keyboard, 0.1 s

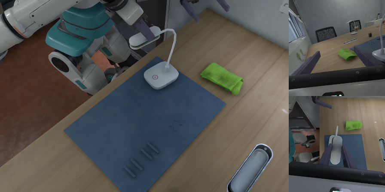R 3 506 573, 41 87 29, 58 0 -82, 35. L 276 645 844, 39 7 -92, -92 8 -39, 128. Base. Camera 802, 0 83 56, 100 0 0

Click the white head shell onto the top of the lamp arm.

R> f5 w3 x35
